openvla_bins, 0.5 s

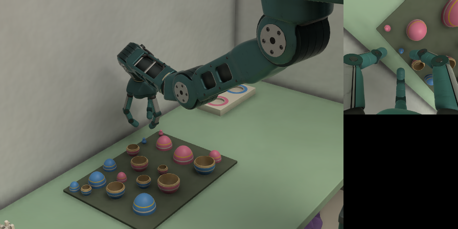R -80 19 1658, 3 89 46, -28 45 -85, 47, tips 0 -39 153, 24 14 153, -24 14 153. Base. Camera 869, -3 -89 -46

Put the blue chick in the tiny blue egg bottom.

122 133 129 127 96 111 32 128 138 126 119 123 124 137 123 124 128 128 128
